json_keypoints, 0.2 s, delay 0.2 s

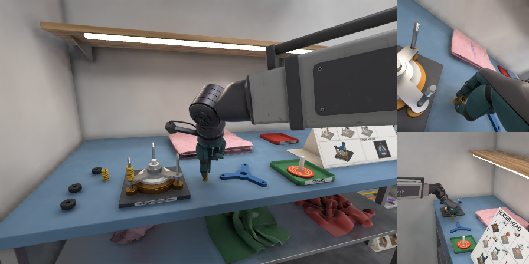R 543 309 42, 0 0 -100, 95 -31 0, 9, tips 15 34 122, 24 55 121, 6 60 123, -8 30 67, -17 31 60. Base. Camera 68 422 291, 95 -18 -26, -18 -98 2
{"arm": {"points": [542.8, 309.5, 162.1, 528.7, 313.7, 42.1, 556.7, 304.7, 42.1], "thumb": [14.7, 33.6, 122.3], "index": [23.7, 55.4, 121.3], "middle": [5.9, 60.5, 122.7], "ring": [-8.2, 29.7, 66.8], "little": [-17.3, 30.6, 59.5]}, "base": [0.0, 0.0, 0.000]}

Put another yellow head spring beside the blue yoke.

{"arm": {"points": [545.0, 311.1, 154.6, 533.6, 312.4, 34.8, 552.6, 306.3, 34.5], "thumb": [16.2, 40.8, 120.2], "index": [22.9, 52.2, 120.3], "middle": [5.8, 56.5, 121.6], "ring": [-8.7, 30.0, 65.8], "little": [-16.3, 30.7, 60.6]}, "base": [0.1, 0.1, 0.000]}
